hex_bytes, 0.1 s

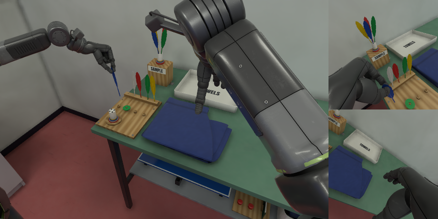R 100 276 379, 0 100 0, 54 0 84, 96, tips 15 -12 123, 21 106 124, 4 106 125, -13 107 122, -28 104 102. L -219 414 749, 37 91 -17, -63 11 -77, 0, tips 15 -39 124, 17 -52 126, 6 -44 67, -10 -40 60, -22 -40 54. Base. Camera 608, -1 64 76, 100 1 0

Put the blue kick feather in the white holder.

8008008008008008000008008008008008008008008008008008008008008008008708E07EC7F78208E0FFF800800800800800800800800800800800800800800800800800800
